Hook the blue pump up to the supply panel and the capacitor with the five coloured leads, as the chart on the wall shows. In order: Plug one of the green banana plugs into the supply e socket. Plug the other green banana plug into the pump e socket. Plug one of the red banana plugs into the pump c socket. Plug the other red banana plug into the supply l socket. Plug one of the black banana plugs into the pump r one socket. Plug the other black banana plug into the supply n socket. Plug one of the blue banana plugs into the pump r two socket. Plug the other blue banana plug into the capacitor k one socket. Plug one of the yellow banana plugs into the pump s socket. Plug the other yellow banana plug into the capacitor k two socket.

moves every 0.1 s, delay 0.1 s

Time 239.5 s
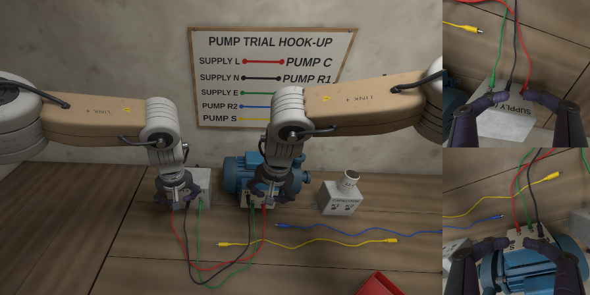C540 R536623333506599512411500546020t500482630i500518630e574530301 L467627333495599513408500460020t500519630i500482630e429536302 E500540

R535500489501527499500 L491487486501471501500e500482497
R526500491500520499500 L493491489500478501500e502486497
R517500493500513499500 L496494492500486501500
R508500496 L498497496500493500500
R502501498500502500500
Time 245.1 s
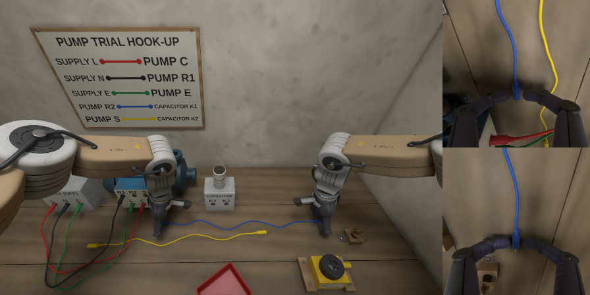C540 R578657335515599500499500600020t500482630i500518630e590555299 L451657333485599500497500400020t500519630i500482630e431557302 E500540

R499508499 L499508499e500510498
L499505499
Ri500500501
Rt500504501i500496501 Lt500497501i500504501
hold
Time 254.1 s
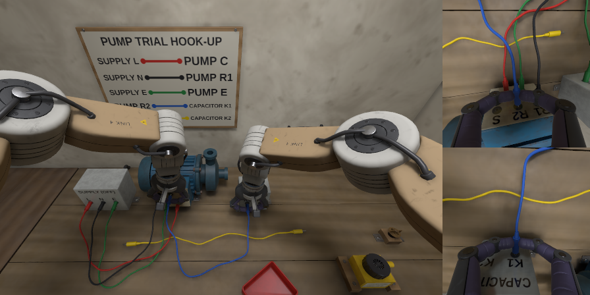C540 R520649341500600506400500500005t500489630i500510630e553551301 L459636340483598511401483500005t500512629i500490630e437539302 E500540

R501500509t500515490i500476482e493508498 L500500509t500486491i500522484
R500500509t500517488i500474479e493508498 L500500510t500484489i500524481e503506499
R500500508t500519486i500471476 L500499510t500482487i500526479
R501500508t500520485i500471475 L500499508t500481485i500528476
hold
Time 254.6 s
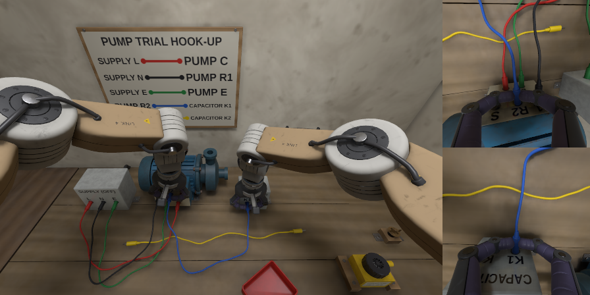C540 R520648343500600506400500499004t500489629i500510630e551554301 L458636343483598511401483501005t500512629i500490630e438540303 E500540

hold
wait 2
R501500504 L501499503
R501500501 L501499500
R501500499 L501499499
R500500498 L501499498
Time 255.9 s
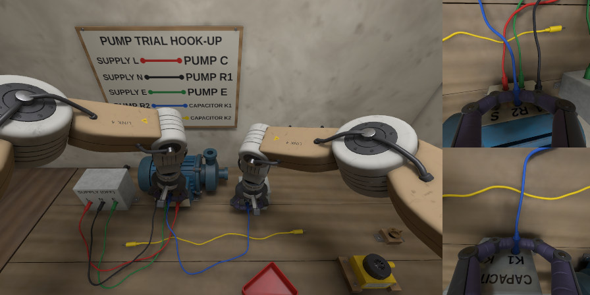C540 R521648341500600507400500500005t500489630i500510630e553553301 L458636341483598512401483500005t500512629i500490630e436539302 E500540

Rt500497500i500503500 L500499500t500503500i500497500
R501500500t500495500i500504500 Lt500505499i500495499
R501498499t500499500i500502500 L500499499t500501500i500498500
R500494497t500497500i500504500 L500494497t500502500i500496500
R500488496t500497500i500504500 L500488496t500502501i500496501
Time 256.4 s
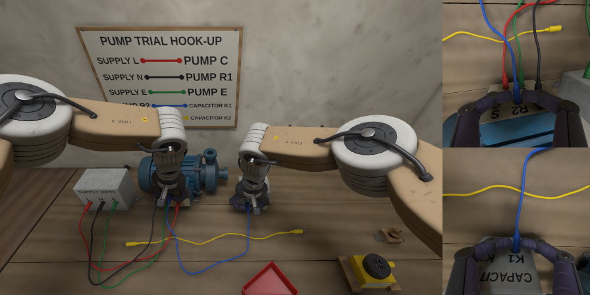C540 R521647341500600507400500500013t500485630i500514631e553552301 L459635341483598512401483500013t500516629i500486630e436538302 E500540

R502478493500502500500 L498479494500498500500
R503471490500505500500 L495474491500494499500
R509470488501513499500 L489477488500485497500
R514473486502522499500 L482485486501476495500
R516477486503527500500e523482501 L478494485502471495500
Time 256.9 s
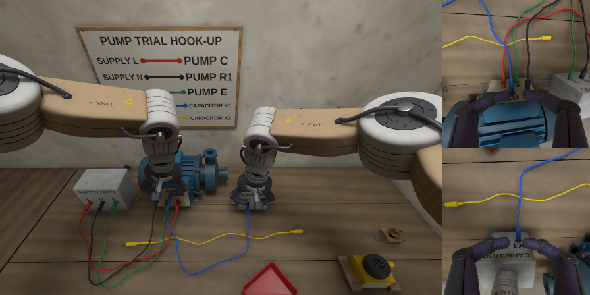C540 R524633337502600509402500519019t500482630i500518631e563542303 L454623337485598510403488479019t500518630i500483631e426531301 E500540

R516481486503527499500e516480499 L478498486503470495500e470494496
R516484486502527499500e510479498 L478499486504470495500e471493494
R516485486501527499500e507479497 L478499486504471495500e471496493
R513487489501522498500e503482497 L483499489503476496500
R509491491501516498500e501490498 L488500492502483498500
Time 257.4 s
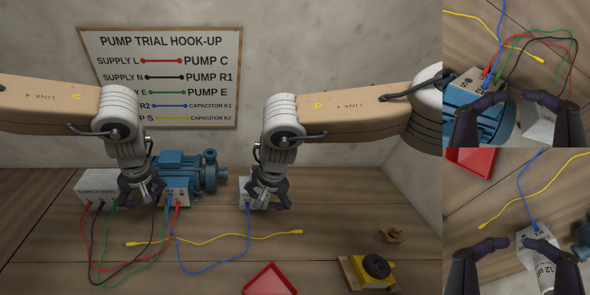C540 R532624331508599512420499560019t500482630i500518631e569531302 L444622330489599510424498435019t500518630i500483631e411529298 E500540

R505496495500509499500e501496499 L494501496501491499500
R503499498500503500500e500497499 L498501497
Re499500500 L500500499500499500500
hold
hold
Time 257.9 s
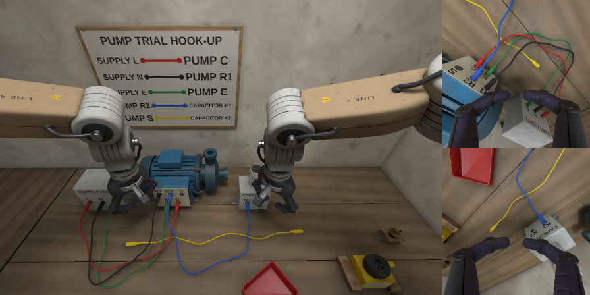C540 R534622329510599511427500568019t500482630i500518631e570530301 L441622329490599510432500426019t500518630i500483631e409529297 E500540

R500501499 B500499500
B498491500
B495478501
B493467501
B493467501
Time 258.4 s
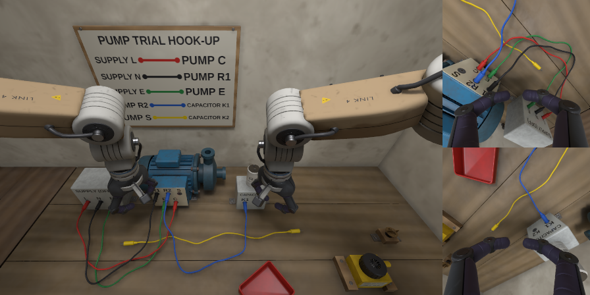C540 R534622329510599511427500568019t500482630i500518631e573530301 L442622329490599510432500427019t500518630i500483631e412529297 E500540

B495478500
hold
hold
hold
hold
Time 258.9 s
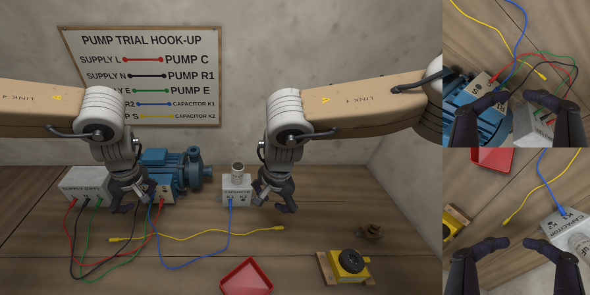C540 R534622329510599511427500568019t500482630i500518631e570530301 L441622329489599510432500427019t500518630i500483631e409529297 E500540

hold
hold
hold
R502503499500505500500e498500500 L496503497500494500500
R504507499500512500500e496500500 L490507495500487500500
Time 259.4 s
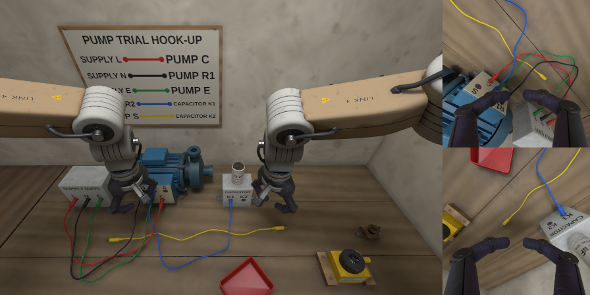C540 R534623329510599511429500570019t500482630i500518631e570530301 L441623329489599509435500424019t500518630i500483631e408529297 E500540

R507511499500519500500e497504501 L484511492500479500500
R509514500500525500500 L479514490500473500500
R510516500500527500500 L477516489500470500500
R510518500500528500500 L476518488500469501500
R510522499500525500500 L476522488500472501500
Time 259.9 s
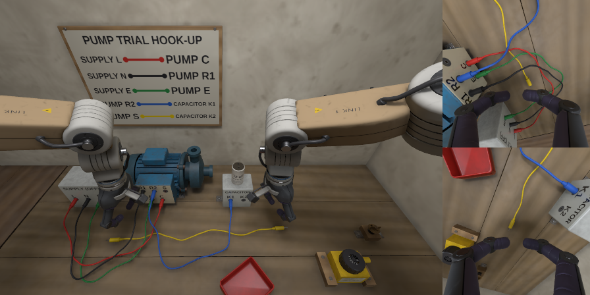C540 R539631329514599504471500596019t500482630i500518631e569536302 L428631323485599502484500401019t500518630i500483631e401536296 E500540

R509527499501522500500 L478528489500477500500
R508531500501515500500 L482531491500483500500
R506530500500508500500 L487530493500490500500
R504523499500505500500 L491523495501495500500e497511499
R503516499501503500500 L494516496501497500500
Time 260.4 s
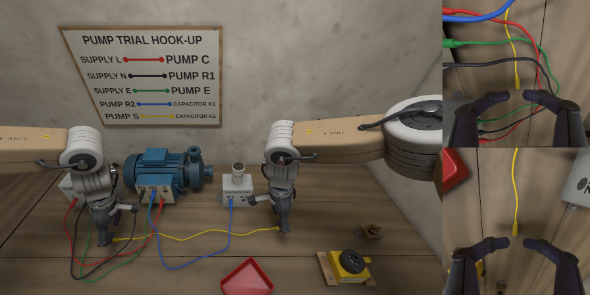C540 R542645329515599501491501600019t500482630i500518631e569548303 L420645319485599499507500400019t500518630i500483631e396546294 E500540

R502508499 L498507498
hold
hold
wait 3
L501501500
hold
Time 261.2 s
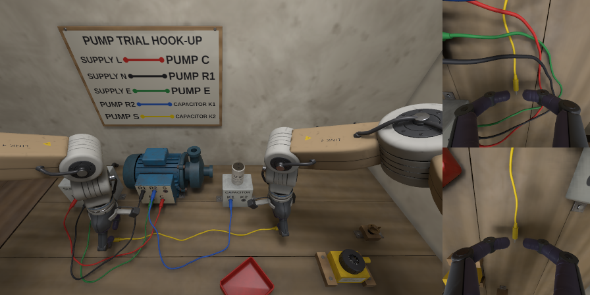C540 R543647329515599501492500600019t500482630i500518631e569549303 L420647319485599499508500400019t500518630i500483631e396547294 E500540

hold
hold
R501504499 L500504499
R502509499 L499509499
R503516499 L498516500500501501500
R504522499 L498521500
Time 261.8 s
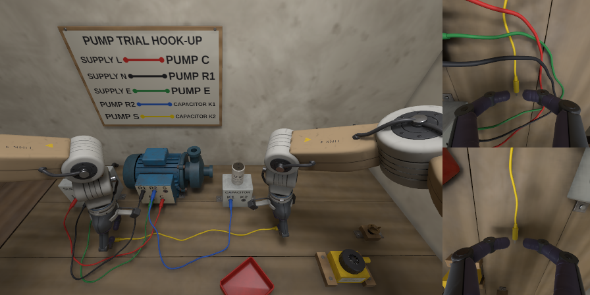C540 R544651329515599501492500600019t500482630i500518631e569552303 L419651320485599499507500400019t500518630i500483631e397549295 E500540

R503521499 L499520500e501518499
R502517499 L499516499e499517498
R500512499 L499512499
R500509499 L501508499
L501504499
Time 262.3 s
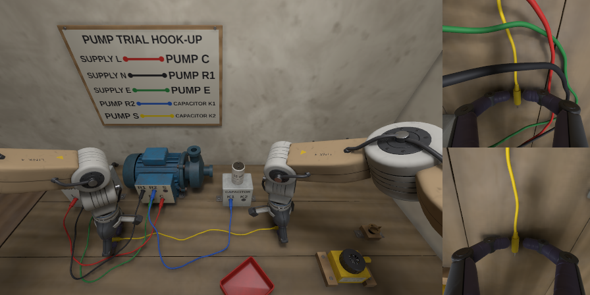C540 R544657329515599501492500600019t500482629i500518630e568557302 L419657320484599499507500400018t500518630i500483630e397555294 E500540

L501504499
Rt500505501i500496501 Lt500495501i500504501
hold
Ri500496501 Li500504501
Rt500502501i500496501 Lt500497501i500504501
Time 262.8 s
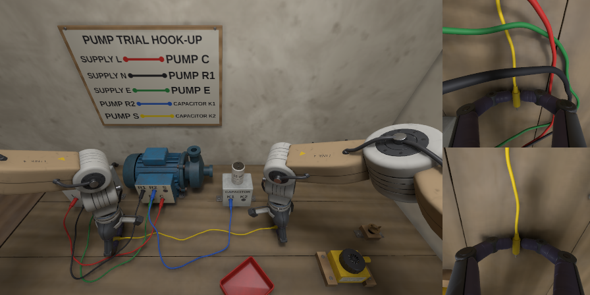C540 R544658330515599501492500600011t500487629i500514629e568557303 L419658320485599499507500400010t500513629i500486630e397556295 E500540

Rt500502501i500496501 Lt500502501i500500501
Rt500499500i500498500 Lt500499499i500505498
Rt500503498i500493496 Lt500495496i500511493
R501504498t500507495i500487492 Lt500491495i500515491
Rt500509495i500486492 Li500513493
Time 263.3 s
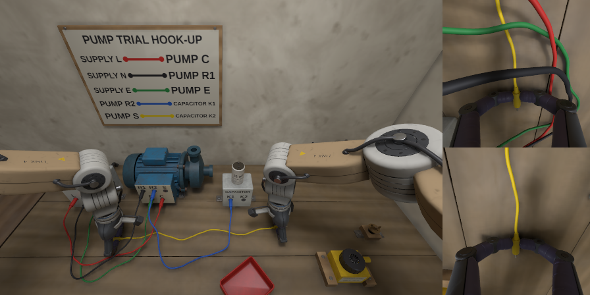C540 R544658329515599501492500600007t500488628i500511628e568557302 L419658320485599499507500400006t500512627i500490628e397556295 E500540

Rt500509496i500486493 Lt500491496i500514493
hold
Lt500491496
Rt500509496i500486493
R500501499t500511494i500483490 L500501499t500488494i500517490
R500497499t500517489i500474482 L500497499t500483489i500525482
R500492499t500518488i500473480 L500491499t500482488i500527480
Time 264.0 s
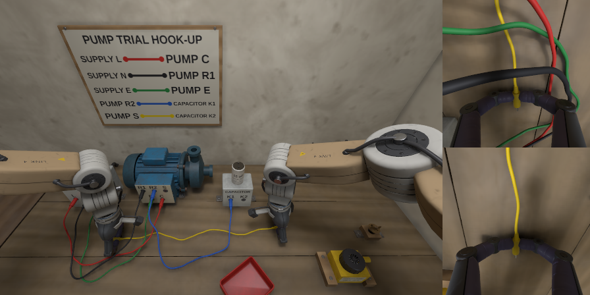C540 R544657329515599501492500600005t500489628i500510629e568557302 L419657320485599499507500400005t500511628i500489629e397555294 E500540

R500485499t500515491i500476484 L501485499t500483489i500527481
R499481498t500512494i500480488 L502481498t500486492i500523486
R498476497t500508496i500485492 L503476498t500490495i500518490
R496470497500499500500i500486492 L505470498500501500500t500492496i500514492
R493463495500494500500 L509463498499507500500
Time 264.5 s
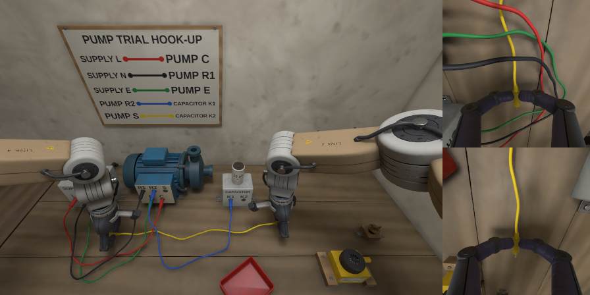C540 R543644329515599502490499600005t500489629i500511630e571549303 L421643319485599500505501400005t500511629i500490630e395548294 E500540

R490461493500487500500t500510494i500484490e501469499 L513461498498514500500t500489493i500517489e506469503
R489467492500480500500e498467498 L516467500498522500500t500487491i500520486e512466504
R488477491501476500500t500512493i500482488e498473497 L517476501497527500500t500485490i500523484e513474504
R487481491501473501500t500508495i500486492 L519481502496530500500t500488492i500518488e516477504
R488484491500472501500t500509494i500484490 L519484502496531501500t500492495i500514492e519477504
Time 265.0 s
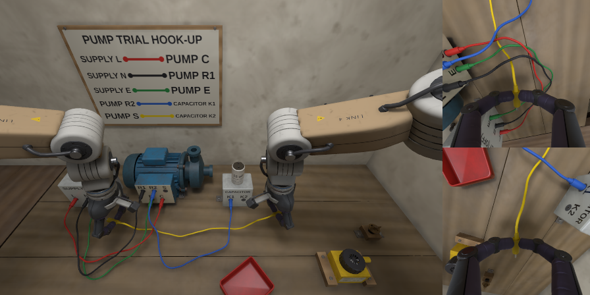C540 R536629325512599510451497587005t500489629i500511630e571534302 L430629320485599502460496409005t500511629i500490630e400534295 E500540

R488489492500472501500t500511493i500481488 L519487503497530501500e520483504
R486493494500472502500t500508495i500486491 L520489503497530501500i500514491
R485499496500473502500 L521493503497530501500
R485505498500472502500 L522496503498531502500
R484512500501472502500 L523500504498530502500t500490494i500516490
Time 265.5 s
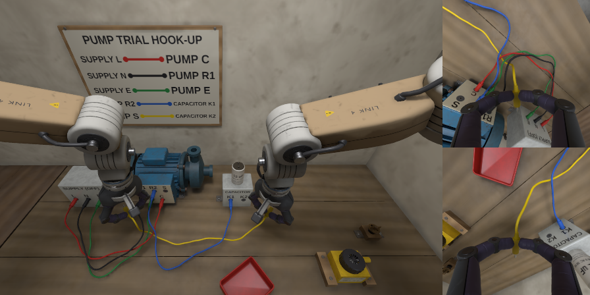C540 R529627323504599513416496555005t500489629i500511630e571530301 L439624322484599505420490441005t500511629i500490630e411527297 E500540

R483518502501472502500 L525503504498530503500
R482523504500472502500 L525507504498530503500
R483526506500473502500t500509494i500484490 L524510505499529503500t500489493i500519487
R485527509500478502500t500512493i500481488 L520513509499525502500t500487491i500522484
R488526512500483502500t500514491i500479485 L516515512500519502500t500485489i500524481
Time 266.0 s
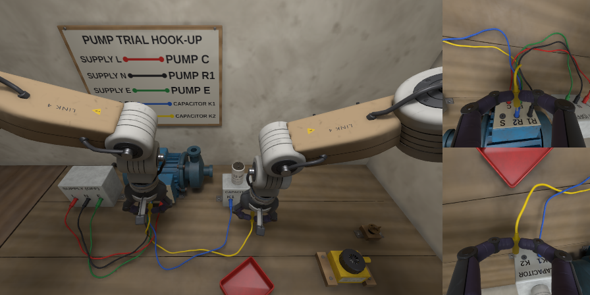C540 R519640327493599512400492506005t500489629i500510630e566539303 L453629327483598511402484494005t500511629i500490630e424529300 E500540

R494523515500490501500t500515489i500476482 L509517515500510501500t500483488i500526479
R499520516501496500500t500517488i500474479 L504518516500504500500t500486490i500522483
R500515515t500518486i500472476 L500514514t500489493i500518488
R500510512t500517488i500473479 L500510512i500519487
R500505510t500514491i500477484 L500506510t500492495i500514491
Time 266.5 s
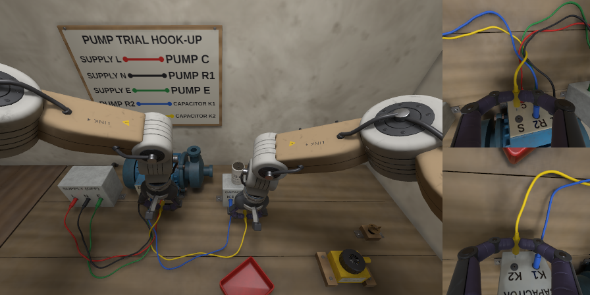C540 R518648334492599512400492500005t500490629i500511630e561547303 L454636334483598511401483500005t500511629i500490630e430536302 E500540

R500502507t500510493i500482488 L500502507
R500501503t500508495i500486491 L500500503
L500500501501500500500
hold
L500501499
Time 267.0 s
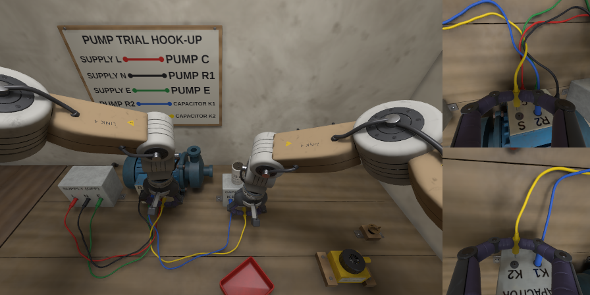C540 R517649337492599512400492500005t500489629i500511630e560548302 L454636337483598512401483500005t500511629i500490630e431537302 E500540

hold
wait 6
R501500504 L498500502500499500500
R501499508499501500500 L497500506
R500500509 L498500507
R500500509 L500500508
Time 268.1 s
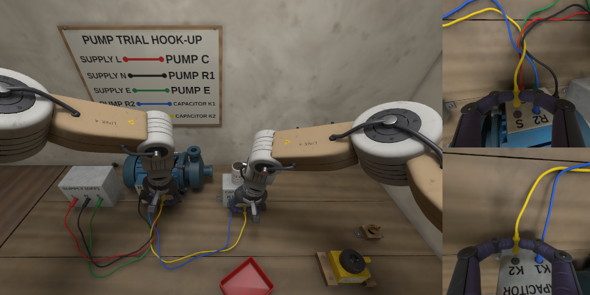C540 R518648340492599511400492501005t500489629i500511630e558548302 L453636339483598512401483499005t500511629i500490630e431537302 E500540

R500500508 L501500508
R501500508 L501500508500500500500
R501500508 L500500507
R500500508t500509495i500484490 L500500509t500489494i500517488e503507501
R500500508t500511493i500481487e495508499 L500500508t500487492i500520485
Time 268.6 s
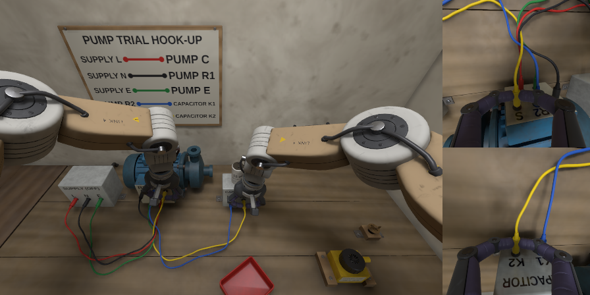C540 R518648344492599511400492501005t500489629i500511630e555550302 L453636343483598511401483499005t500511629i500490630e434539302 E500540

R501500509t500513491i500478484e496509499 L499500509t500486490i500523482
R501500510t500515490i500476482e496508498 L500500510t500484489i500525480
R501500508t500517488i500474479 L500500509t500482487i500527477
R501499508t500519486i500472476 Lt500481487i500528476
Lt500481486
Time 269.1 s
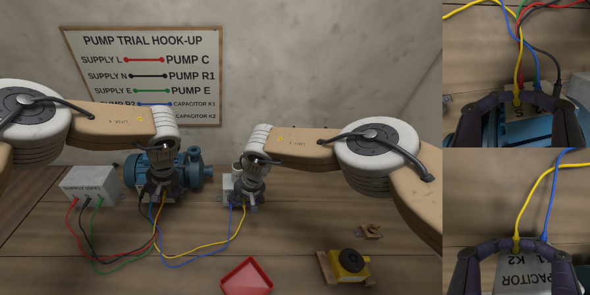C540 R518649346492599510400492500005t500489629i500510630e554553302 L453636345483598511401483499005t500511629i500490630e435541303 E500540

Ri500472477
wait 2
R501499504 L500499503
R501499501 L500499500
R501499499 L500499499
R500499498 L500499498
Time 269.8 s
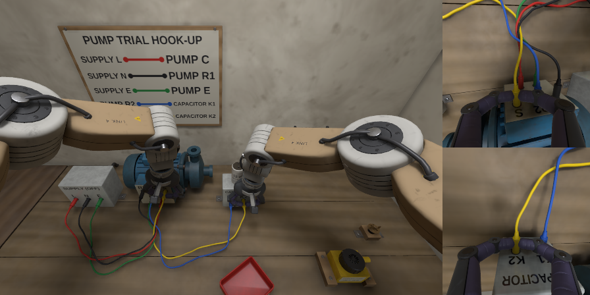C540 R518649345492599511400492501005t500490629i500511630e556553302 L453636344483598512401483499004t500511629i500490630e434540302 E500540

L500499498
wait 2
Rt500510494i500483490 Lt500490494i500517490
R500500500t500500499i500499500 L500500499t500500499i500501500
Rt500498500i500502500 L500500500t500502500i500498500
R501500500t500496500i500504500 L500500500t500504500i500496500
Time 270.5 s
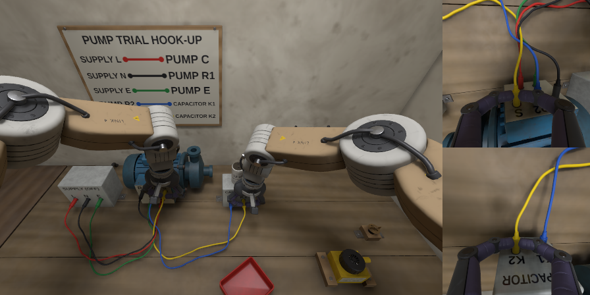C540 R518648345492599511400492501007t500488629i500511631e556553302 L453636344483598512401483499007t500512629i500489631e434540302 E500540

R501499500t500496500i500504500 Lt500504499i500496499
R500498499i500503500 L500498499t500503500
R500495497 L500495498i500498500
R500490496t500498500i500503500 L500490496t500502501i500497501
R501481494 L500481494t500502501
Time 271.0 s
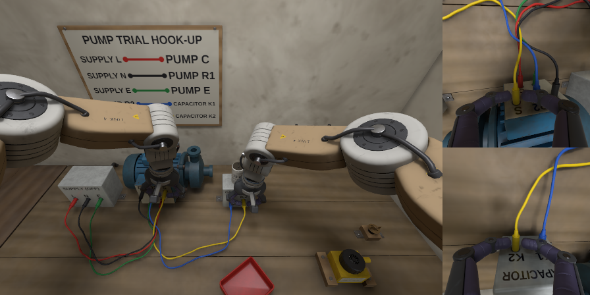C540 R518646344492599511400492501015t500484629i500516631e557550302 L453634344483598512401483499015t500516629i500484630e433538302 E500540

R503474491t500495501i500505500 L499475492t500505500i500495500
R509471487500500499500 L497475487500500499500t500504500
R515472484t500495500i500505500 L493478483500500497500t500505500i500495500
R521473480500500498500t500495500i500505500 L490482479500500496500t500505500i500495500
R525474477501499498500t500496500i500504500e530476497 L488485477500500496500t500505500i500495500
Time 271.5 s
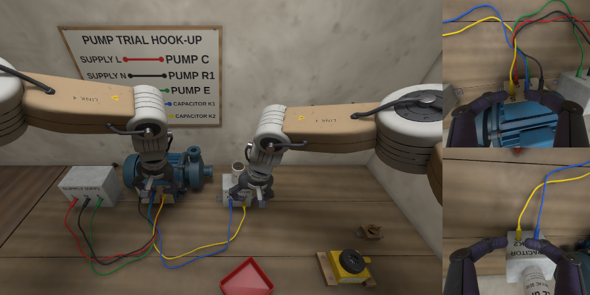C540 R522632338493599512400493501028t500478630i500522631e569539303 L451622338486598513401486499028t500522630i500478631e422528300 E500540

R527475475501499498500t500493501i500507500e531474494 L488486475500500495500t500507501i500493500
R528475475500500498500t500496500i500504500e528479493 L488487475501500495500t500504500i500496500
R529474475500500497500t500492502i500508502e529480491 L487487475501500495500t500507502i500492502
R529475476500499497500t500497500i500504500e527479489 L487487475500500496500t500503500i500496500
R525479477500499497500t500494505i500508506 L489489477500500496500t500506505i500492506
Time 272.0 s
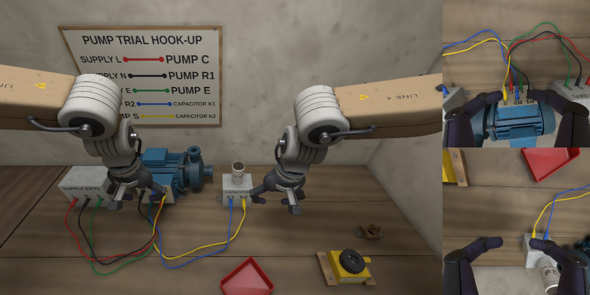C540 R537618326497599515400497500045t500468631i500530632e586526298 L445614325495599515400495499045t500531631i500470632e404522294 E500540

R522481480t500495506i500507507 L491491481500500496500t500505505i500493507
R516487486t500495506 L493494487t500504505
R510493492500500499500t500497503e506490494 L496496491500500499500
R505497496
R501499498
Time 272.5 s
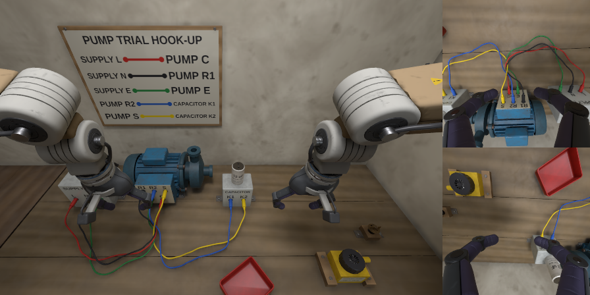C540 R546610319499599516400500499060t500462638i500538639e593520294 L441610317500599516400500499059t500537637i500462639e396521289 E500540

hold
L500501499t500502501
hold
hold
hold
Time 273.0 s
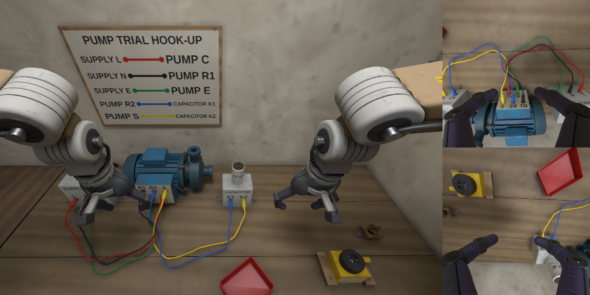C540 R546610319500599515400500499060t500462638i500538639e593520294 L441610317499599515400500499060t500538638i500462639e396521289 E500540

hold
hold
hold
hold
